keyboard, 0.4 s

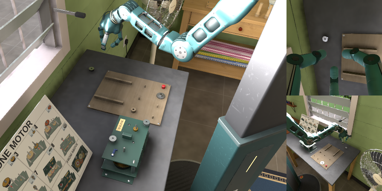R -103 716 1053, -20 97 10, 68 21 -71, 38, tips 0 -27 152, 24 14 153, -23 14 152. Base. Camera 892, 6 70 71, 100 -9 0

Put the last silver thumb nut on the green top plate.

> a3 f35 s4
